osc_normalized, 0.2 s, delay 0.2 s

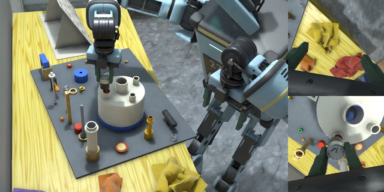R 478 -280 1052, 0 0 -100, -61 79 1, 35. L 400 162 1162, 0 0 -100, 0 100 0, 110. Base. Camera 1127 541 1911, -54 -52 -67, -73 68 6

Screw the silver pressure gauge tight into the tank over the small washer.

[-0.010, 0.011, -0.024, 0.000, 0.000, 0.000, 1.00, 0.000, 0.000, 0.000, 0.000, 0.000, 0.000, -1.00, 0.000, 0.000, 0.000]
